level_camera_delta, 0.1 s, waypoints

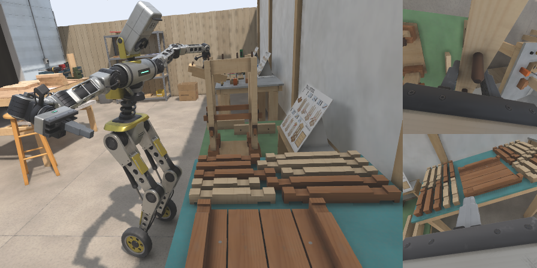R -328 221 674, 90 37 -22, -23 -2 -97, 0. L 38 274 2223, 7 92 37, 21 -38 90, 38. Base. Camera 855, -3 35 94, 100 8 0

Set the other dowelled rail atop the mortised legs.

R500500499500500500500 L524436462499498497464
